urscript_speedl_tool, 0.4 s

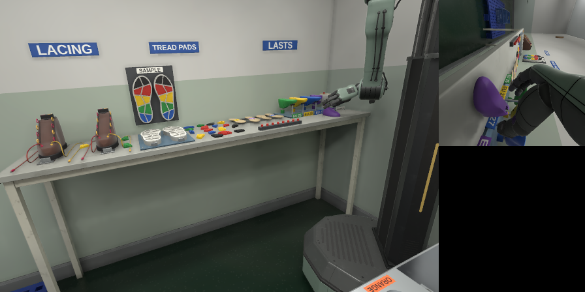R 698 226 1408, -45 57 69, -87 -12 -47, 75, tips 19 9 149, 31 103 150, 8 103 150, -14 49 79. Base. Camera 1111, -2 31 95, 100 7 0

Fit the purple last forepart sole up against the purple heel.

speedl(in_tool([0.068, -0.011, 0.060, 0.00, 0.00, -0.01]), a=5)
rq_move(90)
set_thumb([0.000, 0.000, 0.000])
set_index([0.000, 0.000, 0.000])
set_middle([0.000, -0.003, 0.000])
set_ring([0.000, 0.000, 0.000])
set_base([0.000, 0.000, 0.000])
